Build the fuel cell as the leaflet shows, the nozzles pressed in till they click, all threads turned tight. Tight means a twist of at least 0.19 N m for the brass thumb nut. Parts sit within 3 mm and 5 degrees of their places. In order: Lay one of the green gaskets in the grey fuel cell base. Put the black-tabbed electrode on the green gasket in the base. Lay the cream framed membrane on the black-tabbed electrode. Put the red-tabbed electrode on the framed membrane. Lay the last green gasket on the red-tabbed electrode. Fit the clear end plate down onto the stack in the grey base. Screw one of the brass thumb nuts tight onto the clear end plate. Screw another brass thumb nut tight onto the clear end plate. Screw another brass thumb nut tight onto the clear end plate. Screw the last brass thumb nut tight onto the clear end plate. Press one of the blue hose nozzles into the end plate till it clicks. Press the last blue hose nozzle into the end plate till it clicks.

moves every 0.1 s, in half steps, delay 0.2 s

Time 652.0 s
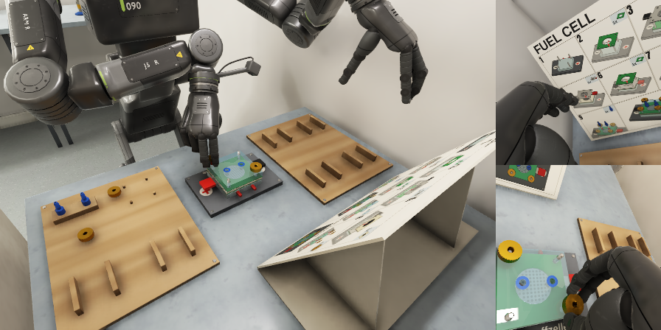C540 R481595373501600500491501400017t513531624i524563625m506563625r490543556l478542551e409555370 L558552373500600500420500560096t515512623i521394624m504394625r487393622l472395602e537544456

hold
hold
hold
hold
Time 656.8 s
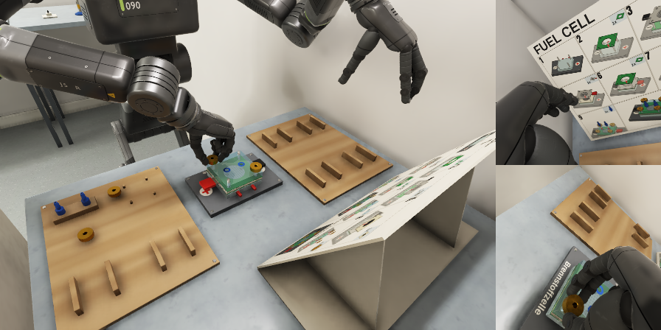C540 R481595372500600500582501557017t515530624i524562625m506562625r490540562l479540556e389525355 L558552373500600500420500560096t515512623i521394624m504394625r487393622l472395602e537544456

R499496502500550500500r500501497l500500498e530412508
R498496503500546500500
R496496502500542500500e527450511
R498498503502538501500t502516495r499501499l500501499
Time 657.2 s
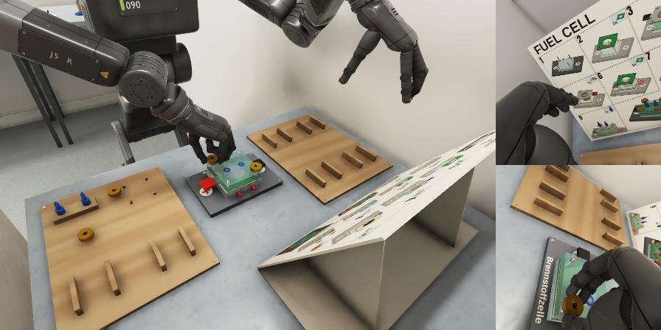C540 R481595372500600500597500523017t515529624i524561625m506562625r490540559l479540553e391508355 L558552373500600500420500560096t515512623i521394624m504394625r487393622l472395602e537544456

R498498503503538499500
R496496502501540498500
R496496502500546500500r500501499l500501499
R496498502499570502500e504552498
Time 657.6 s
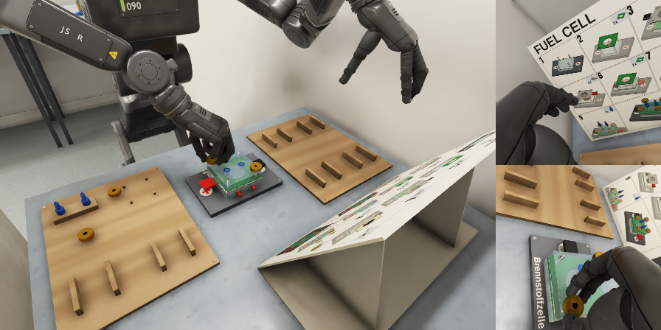C540 R481595372500600500600500497017t514530624i524561625m506562625r490541557l478541552e392505356 L559552373500600500420500560096t515512623i521394624m504394625r487393622l472395602e537544456

R499498502500596500500
R499498502500616500500e555552508
R497496501500622500500
R497496501500624500500e596536526
